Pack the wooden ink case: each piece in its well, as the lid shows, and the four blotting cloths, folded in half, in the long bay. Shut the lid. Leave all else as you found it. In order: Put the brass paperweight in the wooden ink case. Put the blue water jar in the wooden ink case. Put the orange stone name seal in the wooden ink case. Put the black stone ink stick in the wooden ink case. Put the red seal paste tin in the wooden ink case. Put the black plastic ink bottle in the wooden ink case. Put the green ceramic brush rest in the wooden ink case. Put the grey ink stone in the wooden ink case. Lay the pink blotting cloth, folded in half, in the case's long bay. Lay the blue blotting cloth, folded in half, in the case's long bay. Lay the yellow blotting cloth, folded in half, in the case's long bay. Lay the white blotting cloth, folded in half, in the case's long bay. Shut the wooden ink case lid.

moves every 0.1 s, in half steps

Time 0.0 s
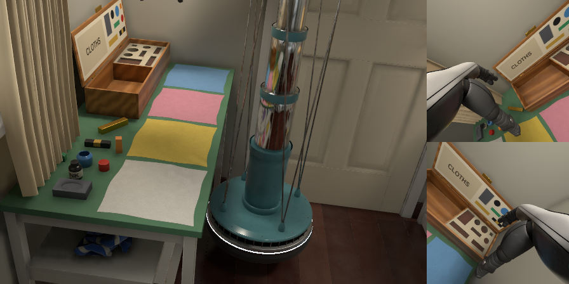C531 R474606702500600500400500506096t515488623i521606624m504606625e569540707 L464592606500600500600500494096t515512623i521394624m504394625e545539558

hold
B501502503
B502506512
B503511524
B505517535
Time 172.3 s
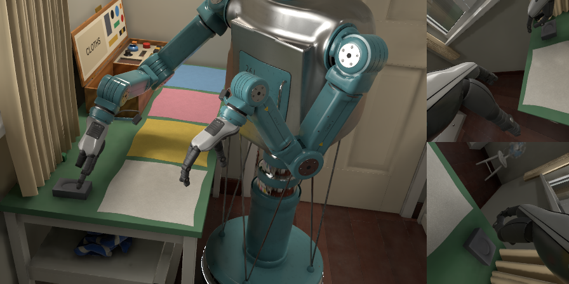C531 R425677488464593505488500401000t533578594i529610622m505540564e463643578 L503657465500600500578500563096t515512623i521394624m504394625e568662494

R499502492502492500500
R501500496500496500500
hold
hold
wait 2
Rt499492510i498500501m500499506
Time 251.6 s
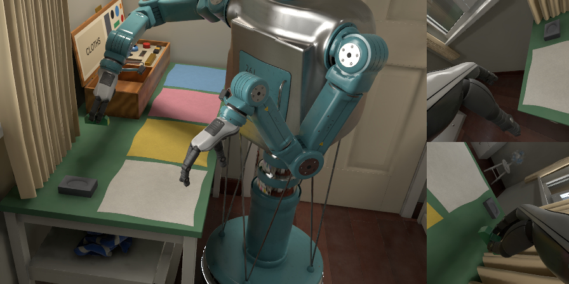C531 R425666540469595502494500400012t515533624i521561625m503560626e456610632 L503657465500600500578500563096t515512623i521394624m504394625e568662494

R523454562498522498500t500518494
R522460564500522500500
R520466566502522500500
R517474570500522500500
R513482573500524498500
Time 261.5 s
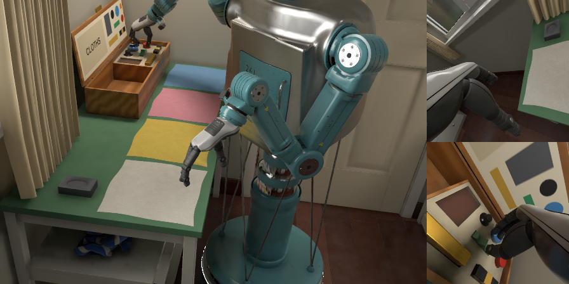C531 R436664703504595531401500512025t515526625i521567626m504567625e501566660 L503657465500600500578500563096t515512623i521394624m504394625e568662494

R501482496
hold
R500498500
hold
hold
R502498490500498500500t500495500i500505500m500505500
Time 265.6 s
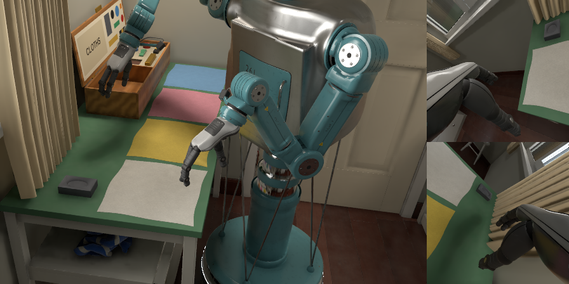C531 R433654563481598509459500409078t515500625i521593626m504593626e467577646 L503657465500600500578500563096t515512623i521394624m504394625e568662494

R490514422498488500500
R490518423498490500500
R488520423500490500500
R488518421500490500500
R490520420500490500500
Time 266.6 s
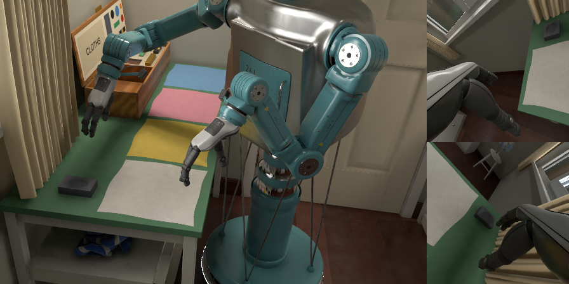C531 R428664522482598505476500403078t515500625i521593626m504593626e454628613 L503657465500600500578500563096t515512623i521394624m504394625e568662494

R490520423498490500500
R488522423498490500500
R488522423498490500500
R490522423498492500500
R490532432500494500500
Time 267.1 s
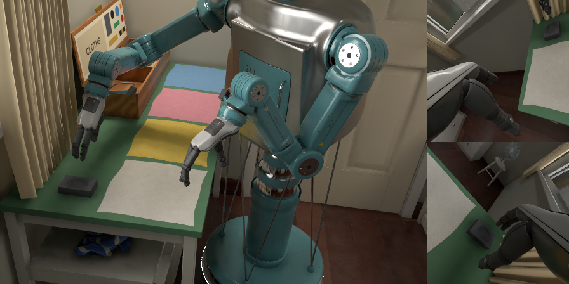C531 R425669501483598503485500401078t515500625i521593626m504593626e453633592 L503657465500600500578500563096t515512623i521394624m504394625e568662494

R489542444500496500500
R490548460
R492546474
R494534485
R496522489
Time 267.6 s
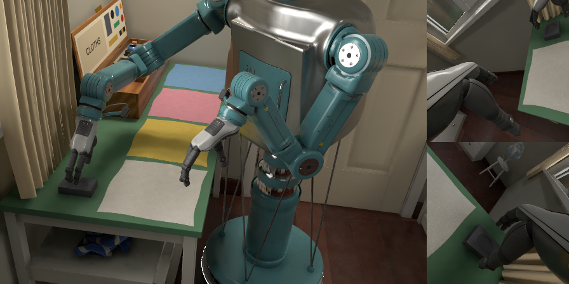C531 R423680491483599503487500401078t515500625i521593626m504593626e455635582 L503657465500600500578500563096t515512623i521394624m504394625e568662494

R499512494
hold
R500500502
hold
hold
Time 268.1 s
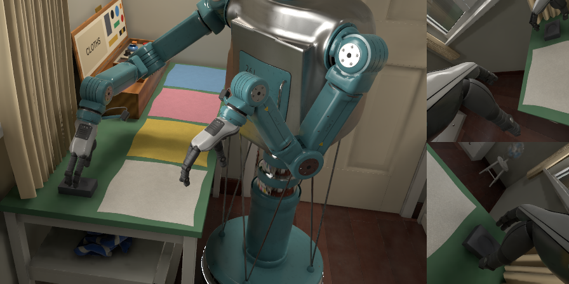C531 R423682490483598502487500401078t515500625i521593626m504593626e456636581 L503657465500600500578500563096t515512623i521394624m504394625e568662494

R498504500t500503500i500497500m500495500
R498508500500498500500
R496514499i500497500
R496520501t500503500i500497500
R494526501t500501500i501500500
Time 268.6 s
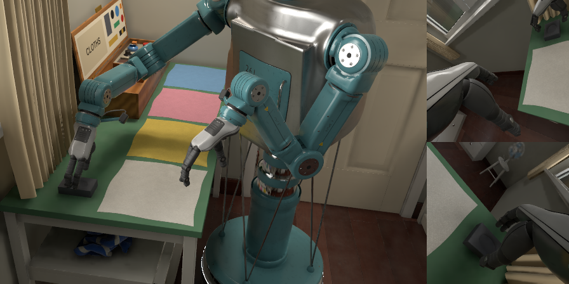C531 R422684490483598502488500401071t515503625i521590626m504589626e456636581 L503657465500600500578500563096t515512623i521394624m504394625e568662494

R494528501t500507500i500496500m500497499
R494526501t500501500i500499500m500500499
R496520501t500505500i500497500m500498500
R496514499t500498500i500501500m500502501
R498510500
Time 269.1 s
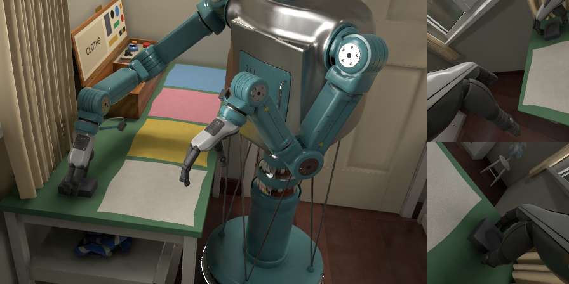C531 R420690491483598502488500401064t515507625i521587626m504587625e458638579 L503657465500600500578500563096t515512623i521394624m504394625e568662494

Rm500501500
hold
hold
Rt500500499i500499500m500497500
Rt500503500i500496500m500495500
hold
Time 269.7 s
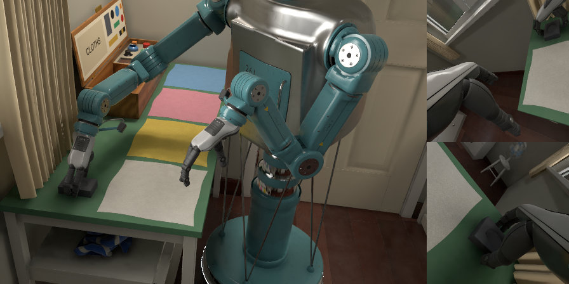C531 R420691491483598502488500401064t515506624i521586626m504585625e458638579 L503657465500600500578500563096t515512623i521394624m504394625e568662494

Rt500505500m500495500
Ri500496500m500495500
Rt500503500i500496500m500495500
Rt500504500i500496500m500498500
Rt500504500i500496500m500500499
Rt500504500i500495500
Rt500504499i500497499m500497499
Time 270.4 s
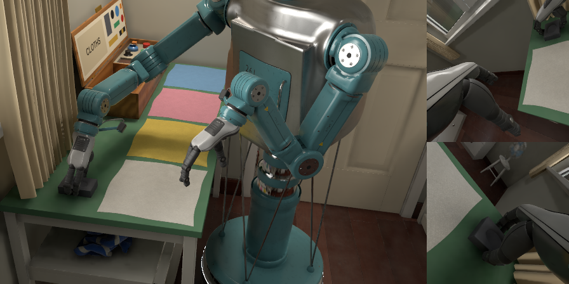C531 R420691491483598502488500401052t515513624i521580625m504580625e458638579 L503657465500600500578500563096t515512623i521394624m504394625e568662494

Rt501516498i500489498m500492499
Rt502528494i500482496m500488498
Rt502531493i499480496
Rt502532493i499479496m501487498
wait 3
R500498500 L500498500
R500490500e506494499 L500490500e510492463
R500474500e513484496 L500476500e522476426
R500458498498500502500e517470493 L502464500e523458431
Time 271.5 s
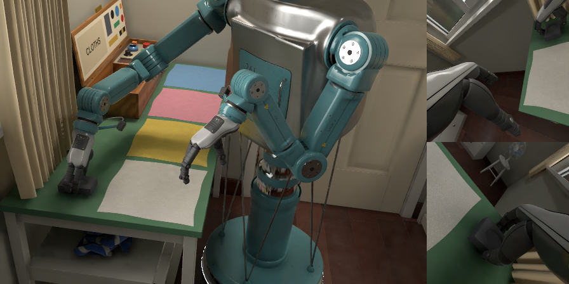C531 R420689491483598502488500401050t515513624i521578625m504579625e459636579 L503654465500600500578500563096t515512623i521394624m504394625e570660487

R500452498e517460493 L502458500e521448441
R500454500e518458491 L500458500e523440433
R500462500e516464490 L500464500e525438421
R502476500e514476490 L500474498e521444420
Re509492491 Le513464443
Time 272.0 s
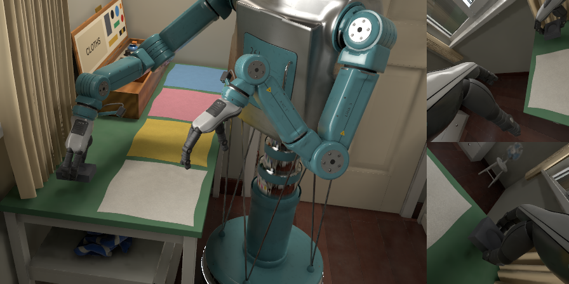C531 R420679491482598501488499401050t515513624i521578625m504579625e463627577 L503645465500600500578500563096t515512623i521394624m504394625e575644468

L500498500
R500498500502500500500
hold
R500496500500500500500
hold
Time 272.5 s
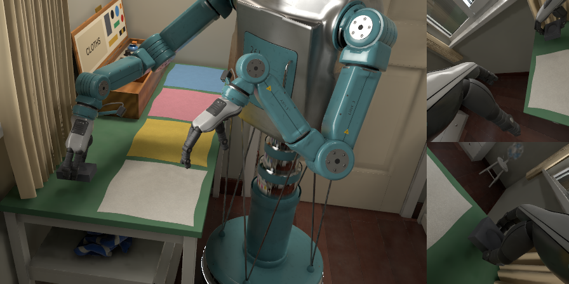C531 R420679491482598502488500401050t515513624i521578625m504579625e464627576 L503644465500600500578500563096t515512623i521394624m504394625e576643465

R502494502
R507488505500496500500
R515480508500492500500
R524472514500488500500
R531464519500484500500
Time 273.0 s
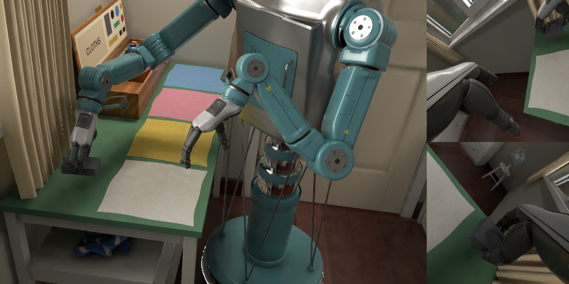C531 R423675492482598501493500400050t515513624i521578625m504579625e463627580 L503644465500600500578500563096t515512623i521394624m504394625e576643465

R537456522500482500500
R541450525500480498500
R543448525500480498500
R543450525500478498500
R543450525500478500500
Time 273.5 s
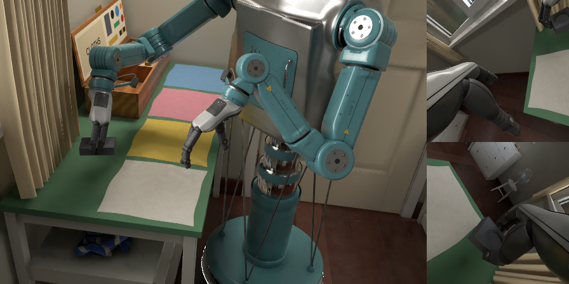C531 R435662499482598497513500401050t515513624i521578625m504579625e461626590 L503644465500600500578500563096t515512623i521394624m504394625e576643465

R539452524500480500500
R533458521500484498500
R526468516500488498500
R517478509500492498500
R509486505500494500500
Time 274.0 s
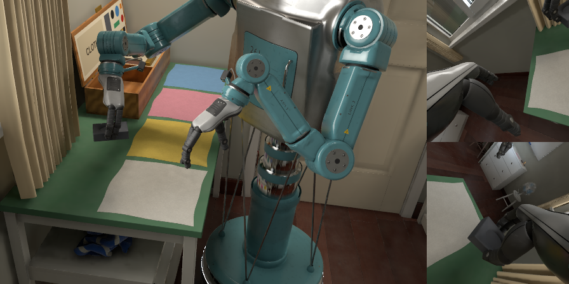C531 R442654504483598495524499403050t515513624i521578625m504579625e459624595 L503644465500600500578500563096t515512623i521394624m504394625e576643465

hold
hold
hold
Re511514492
Re528534478
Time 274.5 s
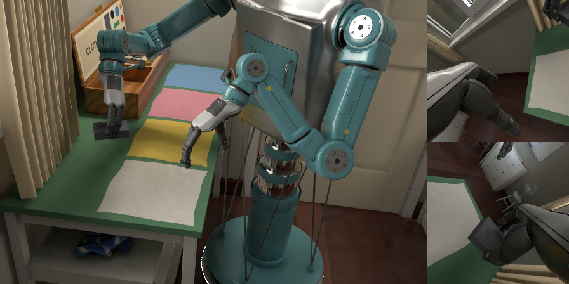C531 R442653504483598495525499403050t515513624i521578625m504579625e459624595 L503644465500600500578500563096t515512623i521394624m504394625e576643465

Re539546468
Re544546462
Re547542457
Re550538453
Re550534449
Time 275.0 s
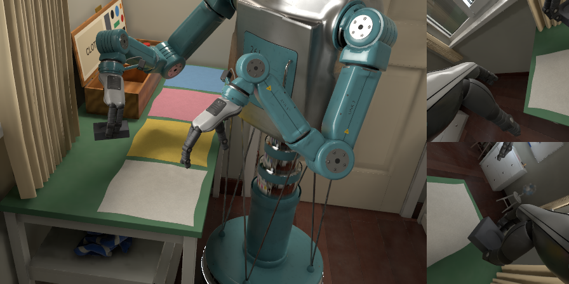C531 R442653504484598495525499403050t515513624i521578625m504578625e471636585 L503644465500600500578500563096t515512623i521394624m504394625e576643465

Re549528447
Re534516461
R500498500
hold
hold
hold
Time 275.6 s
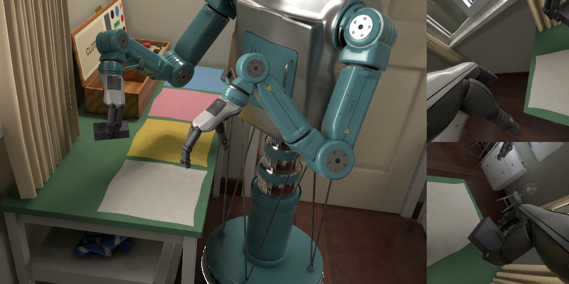C531 R442653504483598495525499403050t515513624i521578625m504578625e478640578 L503644465500600500578500563096t515512623i521394624m504394625e576643466

hold
B499497494
B497492484
B495487473
Rt503533492m499488497 B493482463
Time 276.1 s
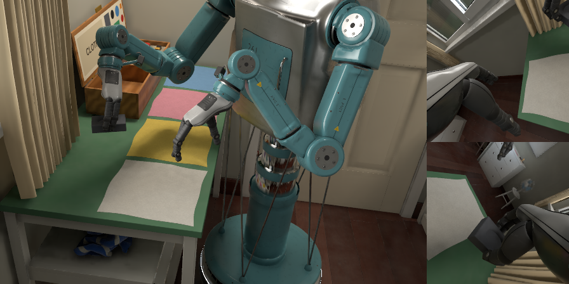C531 R438653516483598496519500402050t515513624i521578625m504578625e478639585 L497644474500600500582500558096t515512623i521394624m504394625e571643468

B492477453
B490473445
B488470438
B486467431
B485465427
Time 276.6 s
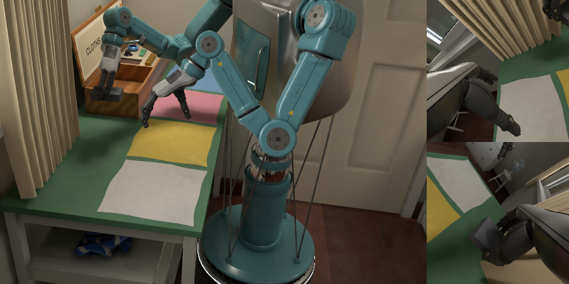C531 R428653558482598500499499400050t516514624i521578625m503578625e483640620 L478644505500600500592500540096t515512623i521394624m504394625e548643486

B485464424
B485463423
B485463423
B485464425
Rt501533492m501488497 B486466429
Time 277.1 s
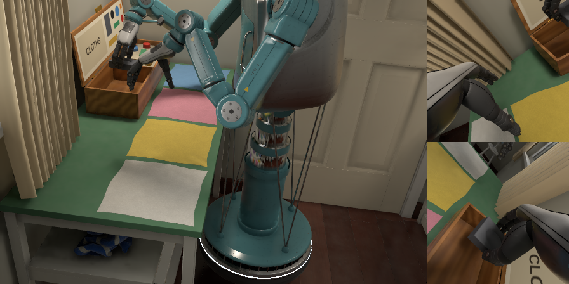C531 R432653627483598505467499406050t516514624i521578625m503578625e501640664 L462644561500600500600500509096t515512623i521394624m504394625e524643517

B487469435
B489472441
B490475448
B492479457
B494484468
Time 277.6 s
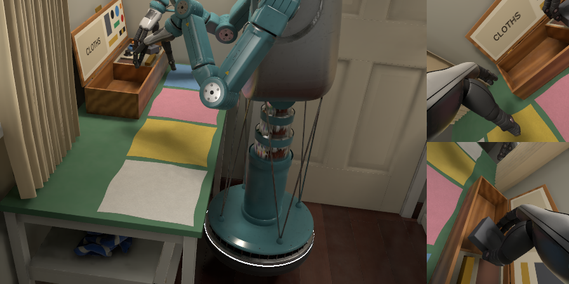C531 R446653668484598508449499414050t516514624i521578625m504578625e523640692 L461644597500600500599500488096t515512623i521394624m504394625e513643543

B497490478
B498495489
hold
hold
Rt500533492
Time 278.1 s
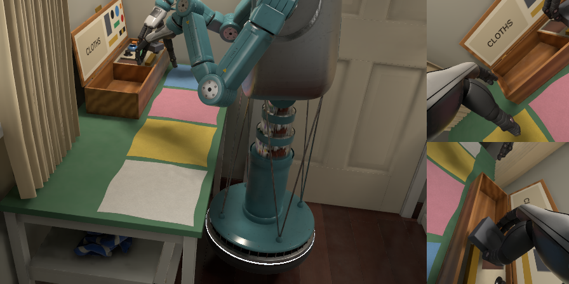C531 R448653673485598509446499416050t516514624i521578625m504578625e527640696 L462644601500600500599500486096t515512623i521394624m504394625e511643549

hold
hold
hold
hold
R493500503500496500500
R487502506500490500500
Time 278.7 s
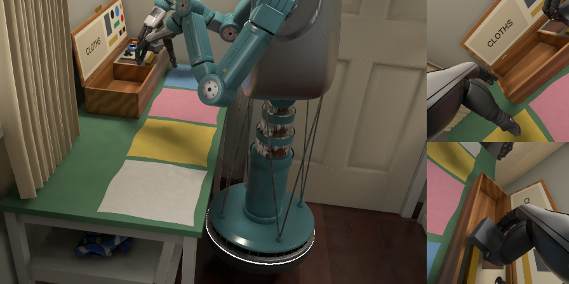C531 R448653673485598509447499415050t515514624i521578625m504579625e527639697 L462644602500600500599500485096t515512623i521394624m504394625e511643549

R478506509500484500500
R470508511500480500500
R461510516500474500500
R454512519500470500500
R451512519500468500500
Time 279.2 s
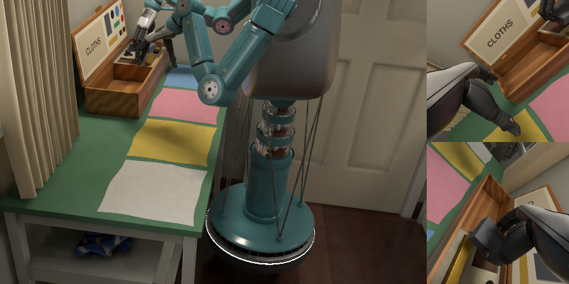C531 R439656677484599505466500406050t515514624i521578625m504579625e518632699 L462644602500600500599500485096t515512623i521394624m504394625e511643549

R453514519502468500500
R457518518502472500500
R461526516500476502500
R472534514500486502500
R482538511
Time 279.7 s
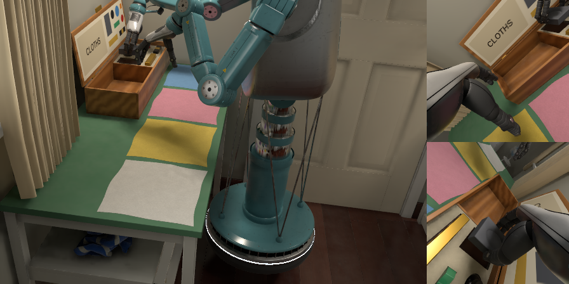C531 R428663681483598502488499401050t515514624i521578625m504579625e505619698 L462644602500600500599500485096t515512623i521394624m504394625e511643549

R489532506
R493520503
R498508502
hold
R500498500
